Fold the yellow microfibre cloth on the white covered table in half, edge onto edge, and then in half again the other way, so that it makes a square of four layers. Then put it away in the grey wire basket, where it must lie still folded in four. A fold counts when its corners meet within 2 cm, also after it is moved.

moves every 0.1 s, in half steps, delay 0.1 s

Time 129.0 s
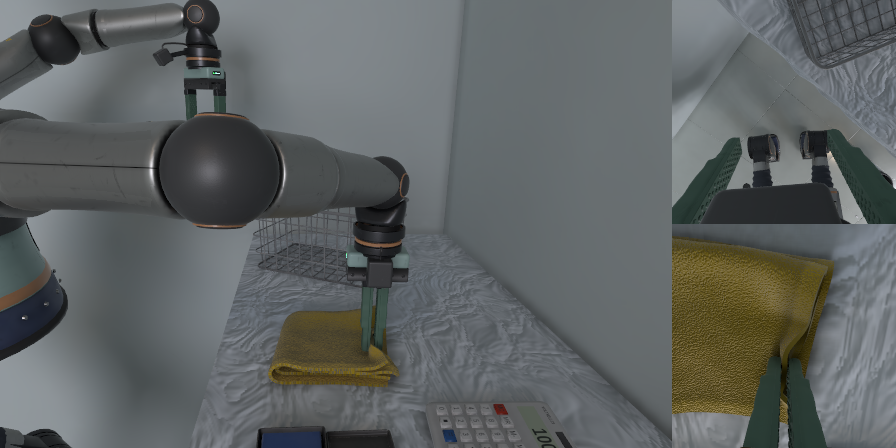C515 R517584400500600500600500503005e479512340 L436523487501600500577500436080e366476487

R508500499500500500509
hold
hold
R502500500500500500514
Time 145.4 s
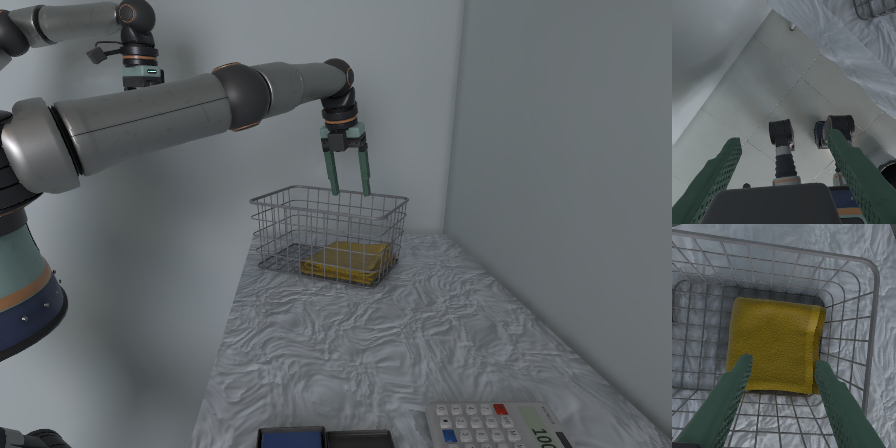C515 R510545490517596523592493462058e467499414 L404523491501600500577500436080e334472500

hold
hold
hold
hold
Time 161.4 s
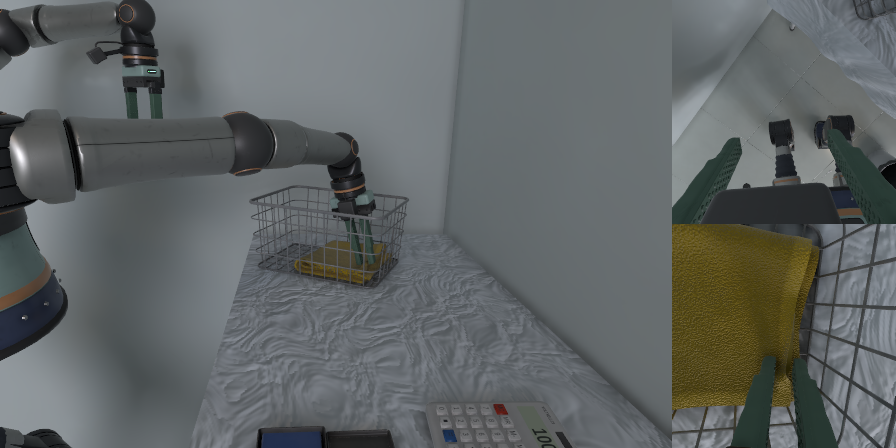C515 R519580479526597501590477462022e468515416 L404523491501600500577500436080e334472501

hold
hold
hold
hold
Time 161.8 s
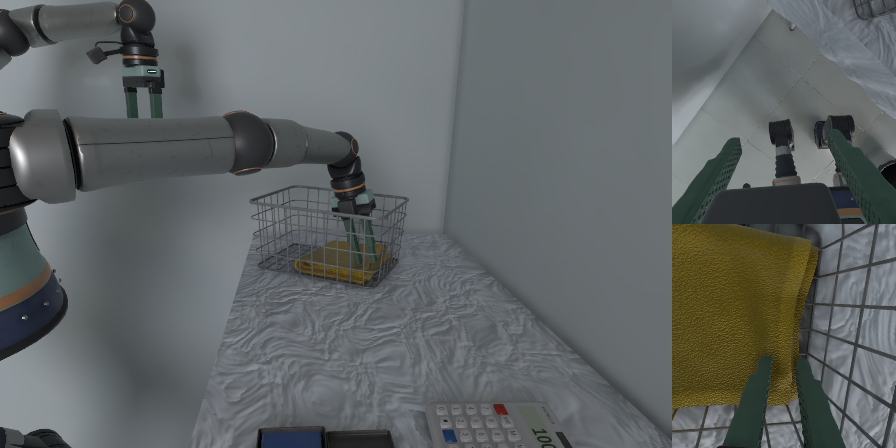C515 R519580479526597501590477462022e468515416 L404523491501600500577500436080e334472501

R500494500500500500504
R500486500500500500511
R502480500
R502478498500500500504
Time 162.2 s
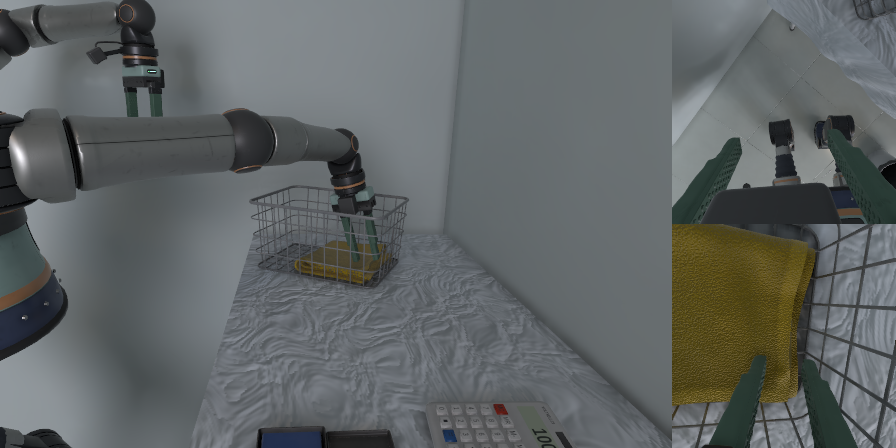C515 R519577479526597501590477462033e468513416 L404523491501600500577500436080e334472501

R500480498
R500484500
hold
R500498500
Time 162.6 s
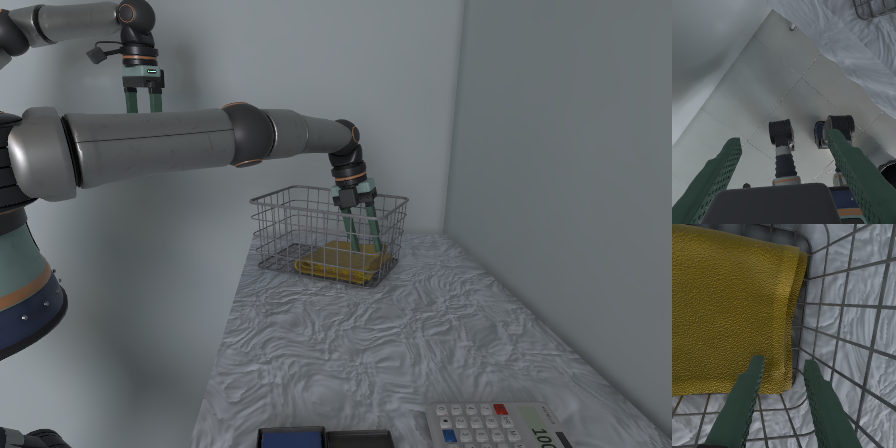C515 R519574479526597501590477462037e468512416 L404523491501600500577500436080e334472501

hold
hold
R496482504500498502500
R489460507502494504500
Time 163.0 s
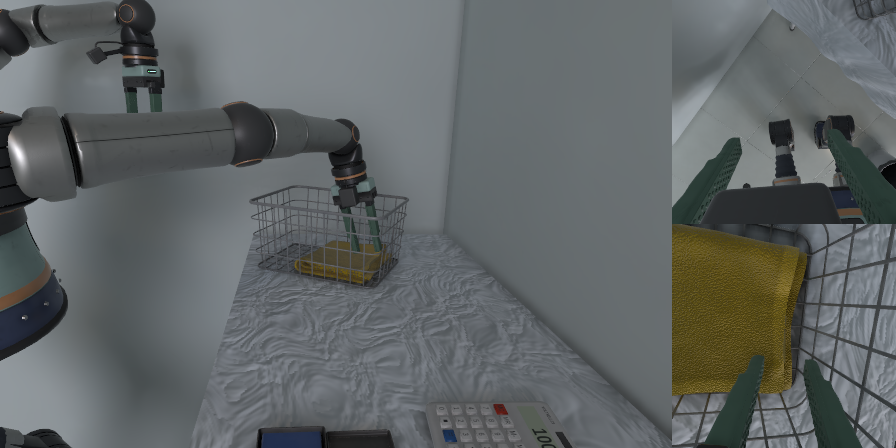C515 R519572479525597501590477463037e468511416 L404523491501600500577500436080e334472501

R483440508501490506500
R481432508501486506503
R479442510502478504500
R479456510500468502500
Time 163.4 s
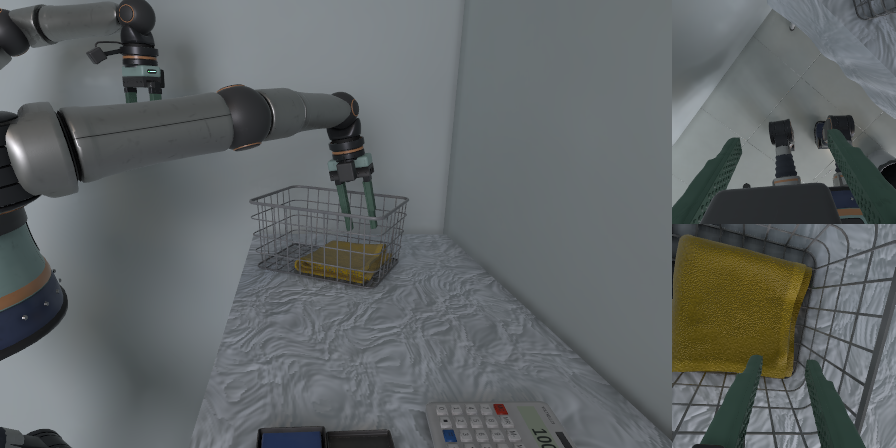C515 R514559481521598505594481473040e468504415 L404523491501600500577500436080e334472501

R477460509498456502500
R473458511498450502500
R473458509498446502500
R471460509498446500500
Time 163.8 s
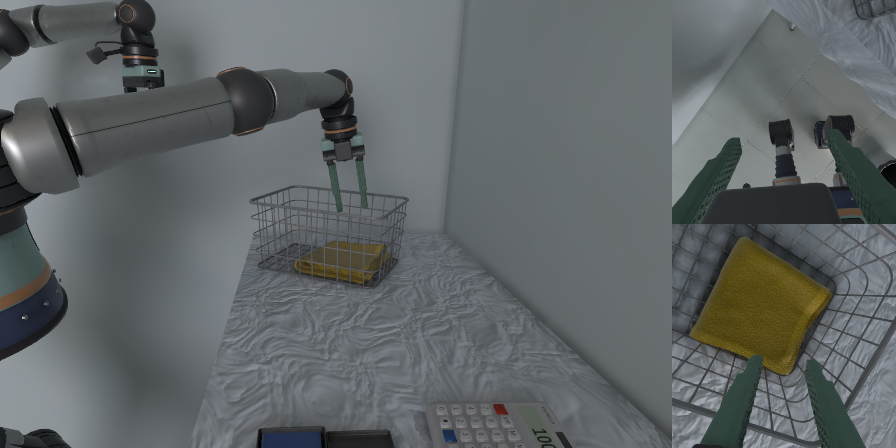C515 R509550483517598511598482509040e469499412 L404523491501600500577500436080e334472501

R465466504498446498500e507472471
R462470496498446496500
R455478485499446494500
R450486478499446490500
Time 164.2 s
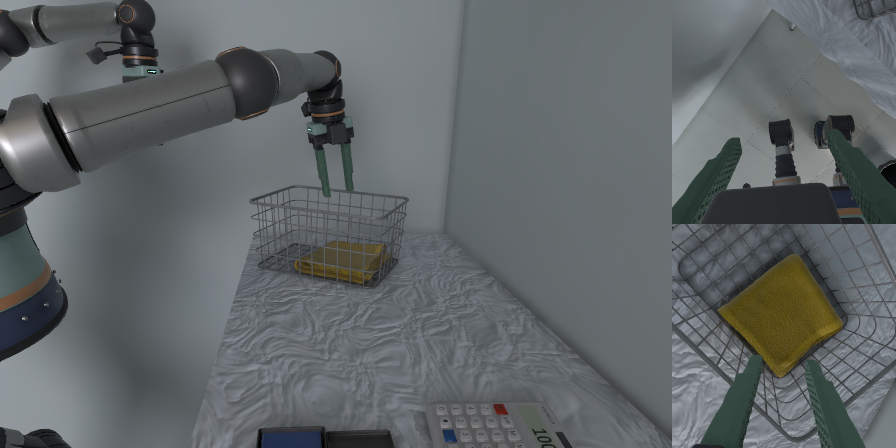C515 R500543482515597517585478548040e472494404 L404523491501600500577500436080e334472501

R447492474497446488500
R447492474497448488500
R449494474497448488500
R453498475497452490500
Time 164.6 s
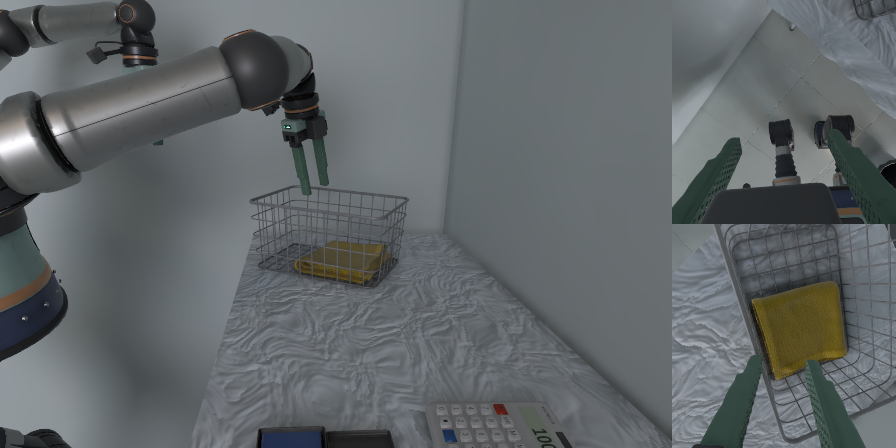C515 R489541476518596522556472578040e476491392 L404523491501600500577500436080e334472501

R464504484499462492500
R479510494499472494500
R490526499498484498500
R496540504500494500500
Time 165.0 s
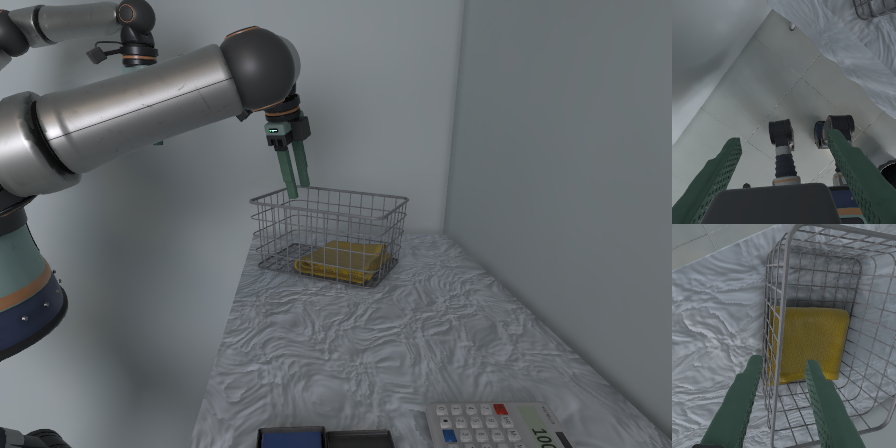C515 R484544474518595525536470588040e478492388 L404523491501600500577500436080e334472501

R501546508
R507546511
R507542511
R507536509
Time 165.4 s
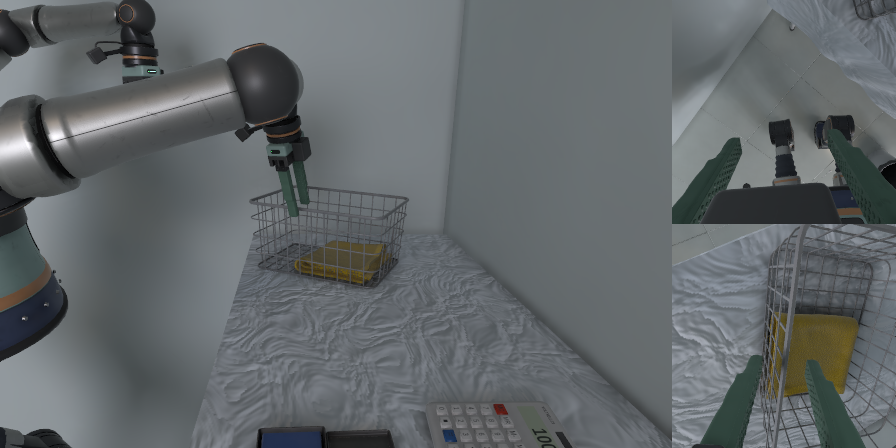C515 R484554476517595526536470588040e479497389 L404523491501600500577500436080e334472501

R506520505e499502506
R502506502
hold
hold
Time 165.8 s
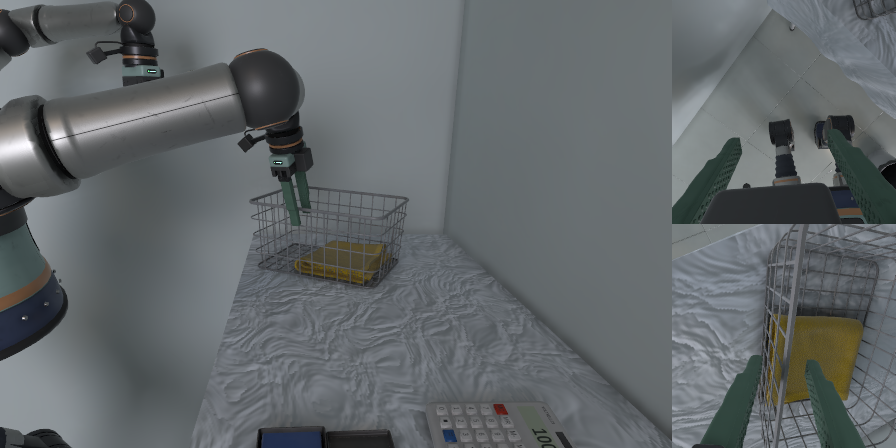C515 R485556477518595526536470588040e479497390 L404523491501600500577500436080e334472501

R500500500500500500461
hold
hold
hold
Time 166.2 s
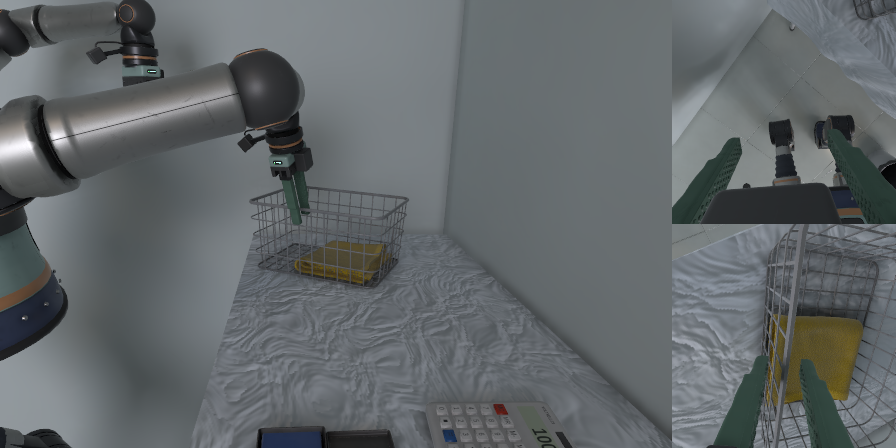C515 R485556477518595526536470588020e479497390 L404523491501600500577500436080e334472501

hold
hold
hold
hold
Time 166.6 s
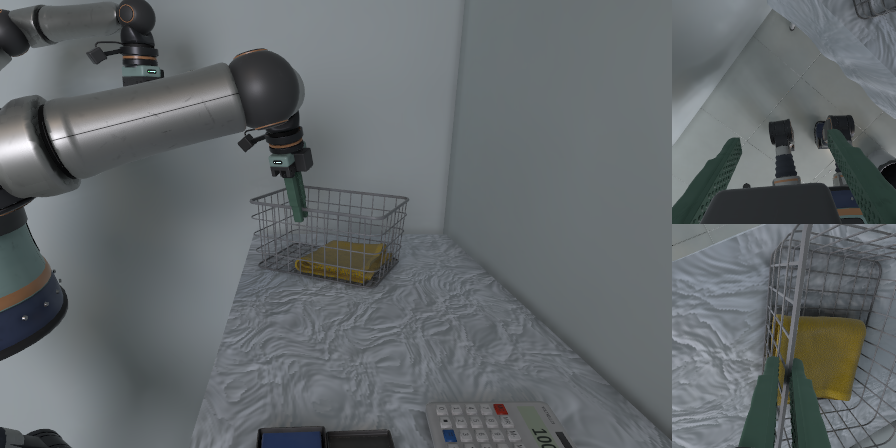C515 R485556477517595524536471588009e479497391 L404523491501600500577500436080e334472501

hold
hold
hold
hold
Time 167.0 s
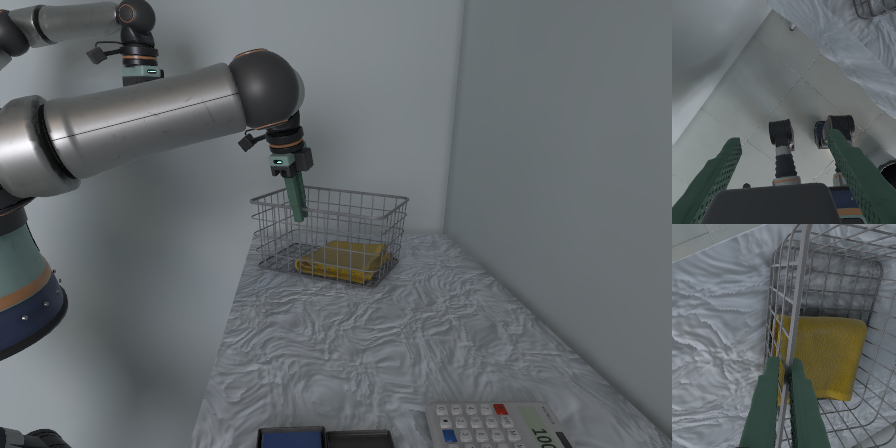C515 R485556477517596524537471588009e479497391 L404523491501600500577500436080e334472501

R502498502
hold
hold
R509498513
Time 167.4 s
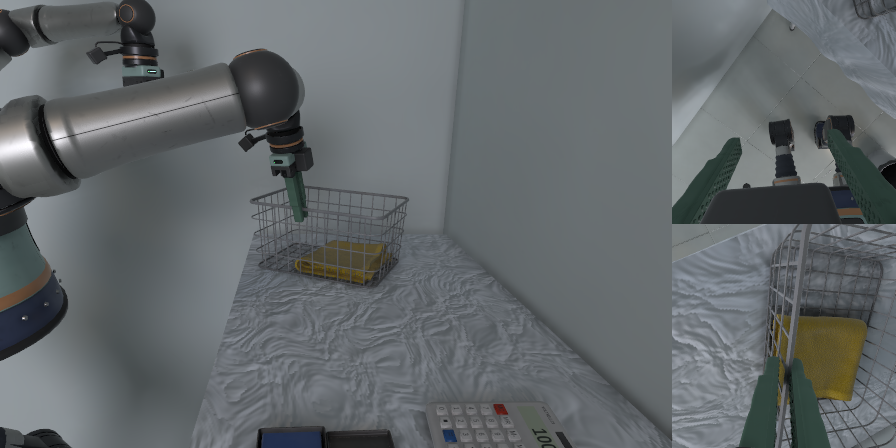C515 R485556477517596524537471589009e479497391 L404523491501600500577500436080e334472501

R516498522
R521498529
R523498531
R523498531
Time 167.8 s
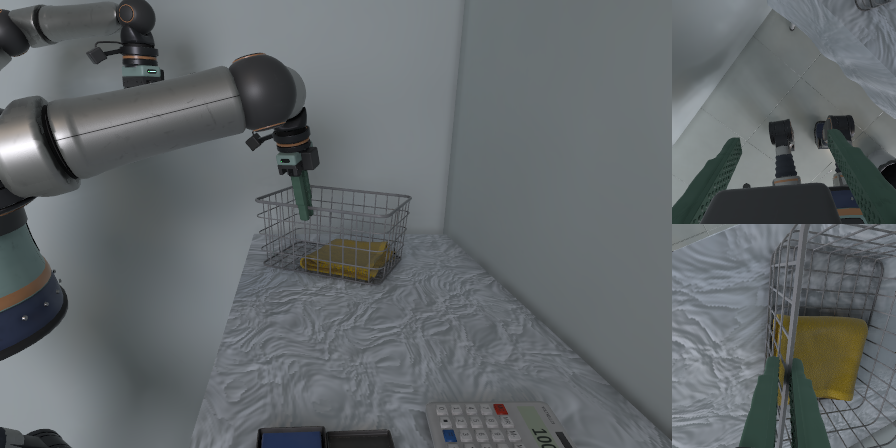C515 R489556482516596524537472589009e477498396 L404523491501600500577500436080e334472501

R523498531
R523498531
R523498529
R523498529
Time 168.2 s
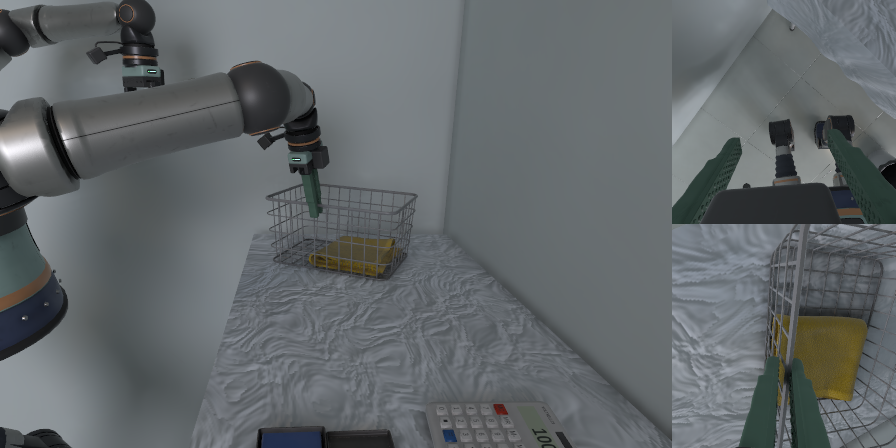C515 R493556488516596524536472589009e475500402 L404523491501600500577500436080e334472501

R523498529
R521496529
R519496524
R512496515
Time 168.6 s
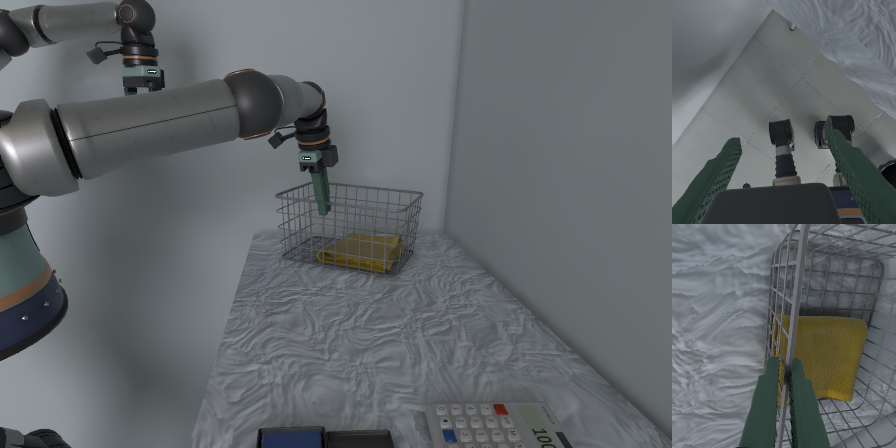C515 R497557493516596524536472589009e471502409 L404523491501600500577500436080e334472501

hold
hold
hold
hold
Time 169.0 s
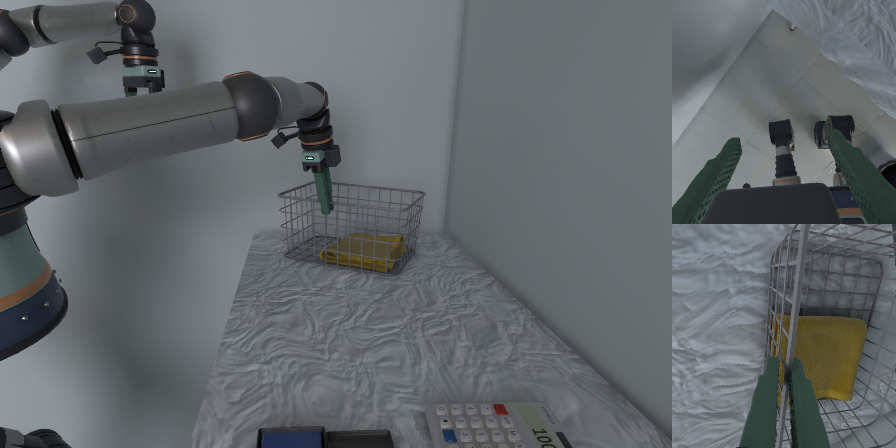C515 R498557493516596524536472589009e471502410 L404523491501600500577500436080e334472501

hold
R502494502
hold
hold
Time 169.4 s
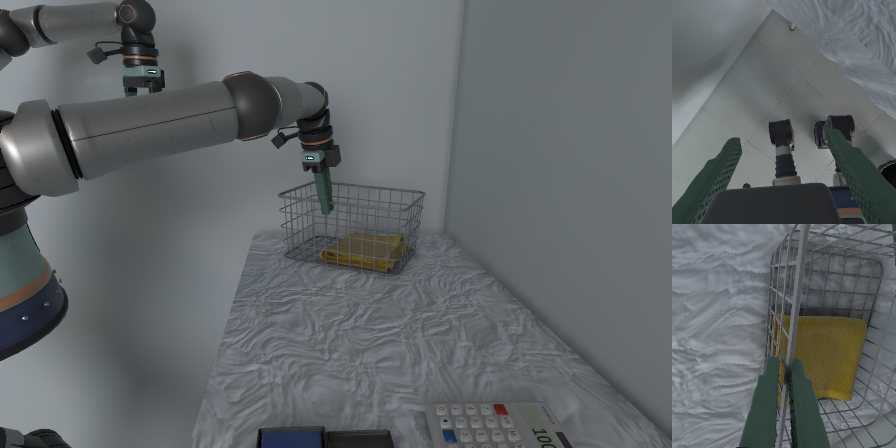C515 R498557493516596524536472589009e471502410 L404523491500600500577500436080e334472501

hold
R500494502504500496527
hold
hold
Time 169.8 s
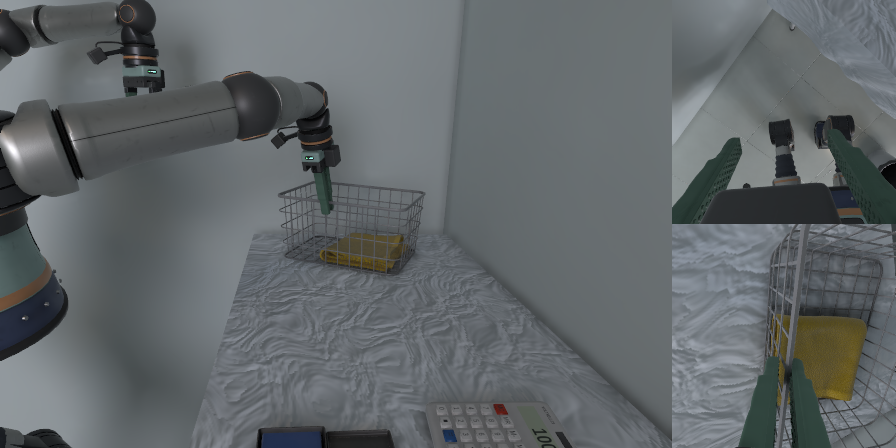C515 R498555494517595525536470588018e471501409 L404523491501600500577500436080e334472501

hold
hold
hold
hold
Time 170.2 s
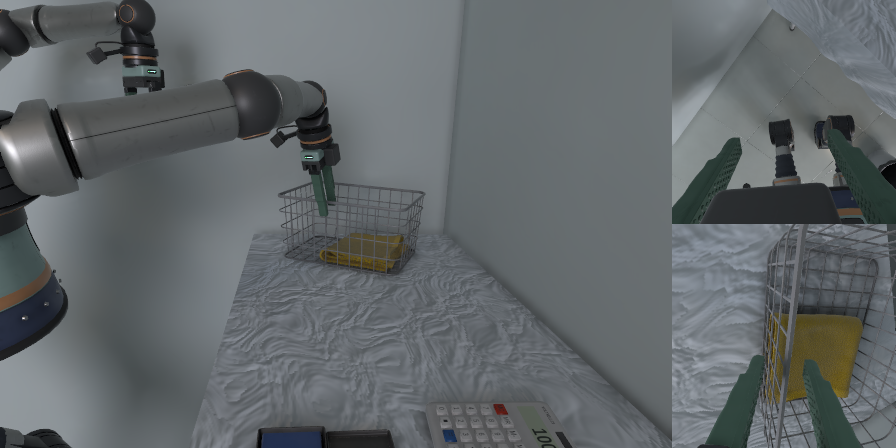C515 R498556494518595526536469588036e471501409 L404523491501600500577500436080e334472501

hold
hold
hold
R500504500
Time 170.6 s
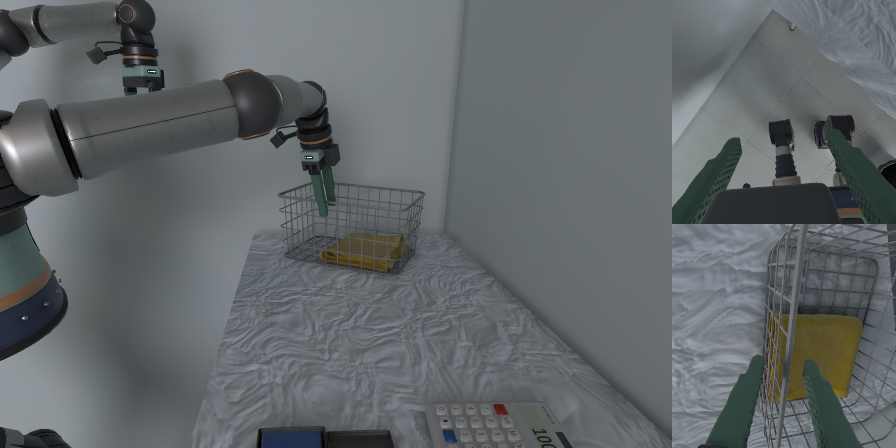C515 R498556494518595526536469588036e471501409 L404523491501600500577500436080e334472501

hold
hold
hold
R495480493498500500503
